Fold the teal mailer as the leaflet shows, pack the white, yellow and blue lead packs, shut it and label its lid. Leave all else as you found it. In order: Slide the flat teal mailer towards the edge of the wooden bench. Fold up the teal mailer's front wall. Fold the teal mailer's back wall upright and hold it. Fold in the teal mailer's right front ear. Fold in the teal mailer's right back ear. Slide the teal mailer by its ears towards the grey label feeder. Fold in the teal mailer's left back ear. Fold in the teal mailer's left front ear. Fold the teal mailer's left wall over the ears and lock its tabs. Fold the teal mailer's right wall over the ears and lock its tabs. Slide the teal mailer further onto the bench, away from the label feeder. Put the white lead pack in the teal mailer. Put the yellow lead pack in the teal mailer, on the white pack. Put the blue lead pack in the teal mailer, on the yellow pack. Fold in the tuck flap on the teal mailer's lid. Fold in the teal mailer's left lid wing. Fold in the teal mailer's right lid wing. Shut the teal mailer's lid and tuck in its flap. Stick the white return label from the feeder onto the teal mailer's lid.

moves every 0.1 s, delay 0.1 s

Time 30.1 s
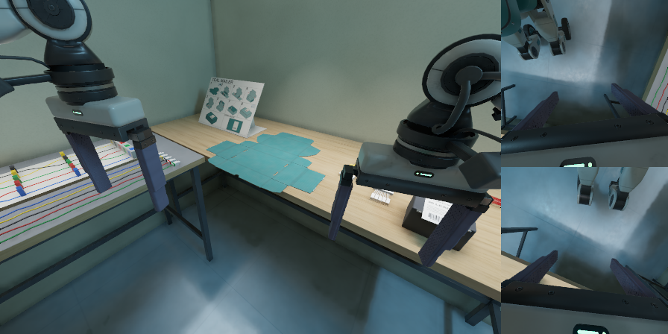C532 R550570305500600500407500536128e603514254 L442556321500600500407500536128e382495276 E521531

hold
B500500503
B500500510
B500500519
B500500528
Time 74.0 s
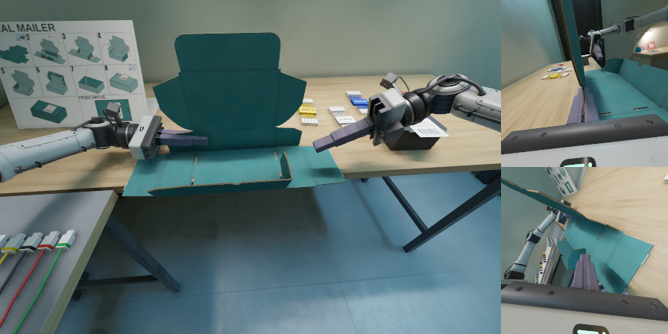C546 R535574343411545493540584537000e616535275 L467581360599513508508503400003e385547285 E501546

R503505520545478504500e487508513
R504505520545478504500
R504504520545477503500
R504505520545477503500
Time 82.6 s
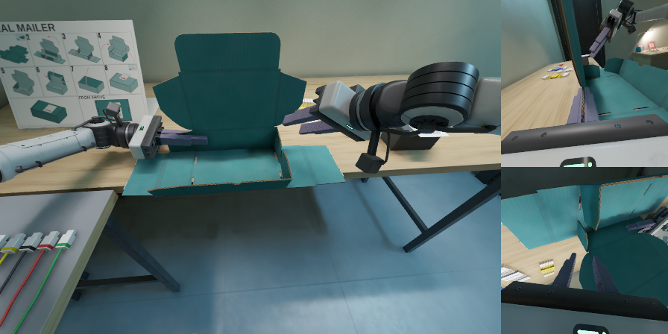C546 R522565353460560569414450493040e618526272 L467581360599513508508503400003e385547285 E501546

R493502500507501484500
R493503500507502483500
R492504499507503483500e472485523
R492504500506503483500e470487523
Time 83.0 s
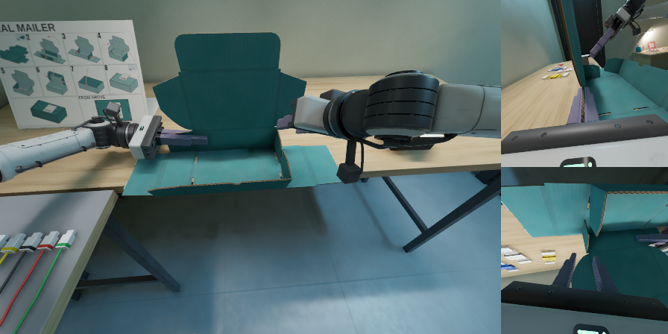C546 R519566352476560576404474490040e610522280 L467581360599513508508503400003e385547285 E501546

R493506500506502484500e469492521
R493510499506502485500e471494519
R495518498504501489500
R498532498
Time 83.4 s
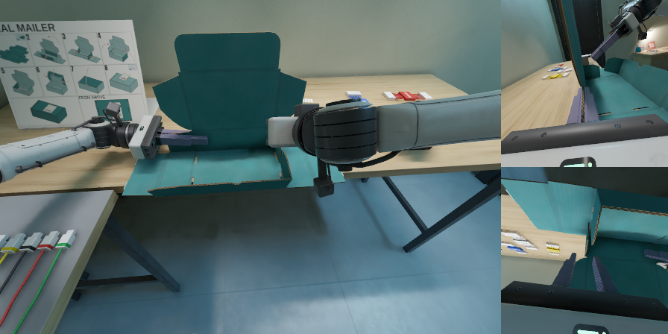C546 R516570352492556582400498492040e596518290 L467581360599512508508503400003e385547285 E501546

R500541498500500499480
R499539499
R499529502
R499516507
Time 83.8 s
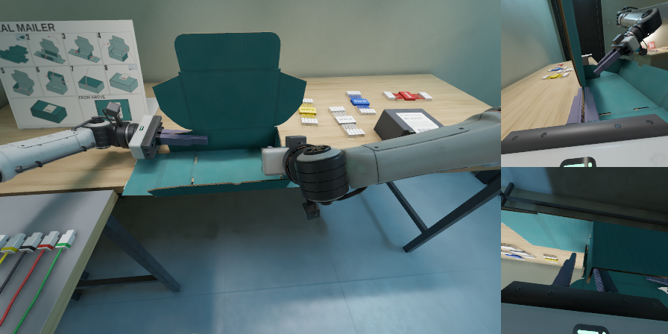C546 R516586352494556583400500492040e592526293 L467581360599512508508503400003e385547285 E501546

R499506511
R499503513
R499503514
R499503515
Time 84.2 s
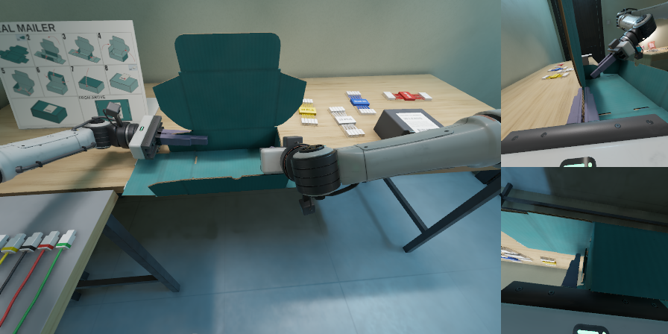C546 R515588356494557582400500492020e592528294 L467581360599513508508503400003e385547286 E501546

R499503512502500500480
hold
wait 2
R501506501499500500500
R501511499495500500500
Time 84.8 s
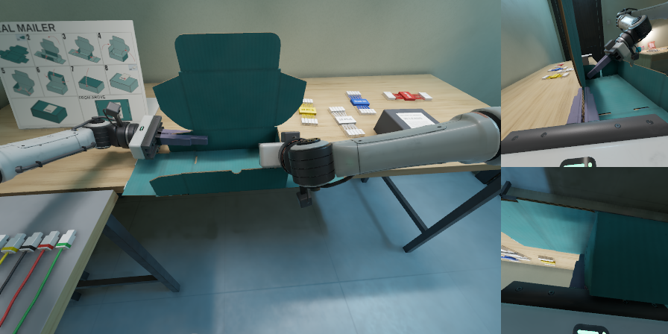C546 R515588360493557582400500492002e591528295 L467581360599513508508503400003e385547286 E501546

R501514499493500499500
R501515499493500499500
hold
R501514499
hold
